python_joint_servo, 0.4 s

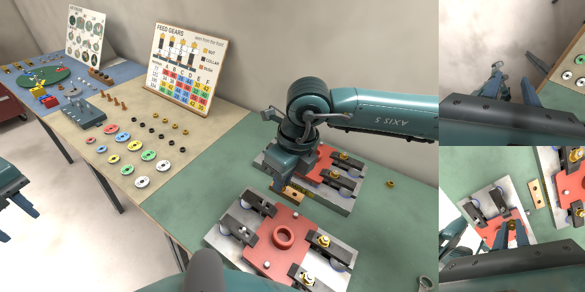R joints 85 45 -89 118 -94 90 -144, 392 -157 1018, 1 -1 -100, 60 -80 1, 16. L joints 78 88 -80 130 -91 89 -80, 319 356 1032, 0 0 -100, 86 -52 0, 41. Torso joints 473. Base. Camera 112 -4 1406, 72 -4 -69, -5 -100 0
right.servo_j([1.490, 0.792, -1.553, 2.055, -1.646, 1.569, -2.516])
right.gripper.move(0.016)
left.servo_j([1.365, 1.541, -1.393, 2.260, -1.594, 1.549, -1.394])
left.gripper.move(0.041)
torso.move(0.473)
base.move(0.000, 0.000, 0.000)

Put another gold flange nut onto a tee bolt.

right.servo_j([1.454, 0.703, -1.576, 2.023, -1.692, 1.537, -2.592])
right.gripper.move(0.007)
left.servo_j([1.364, 1.543, -1.394, 2.259, -1.594, 1.547, -1.396])
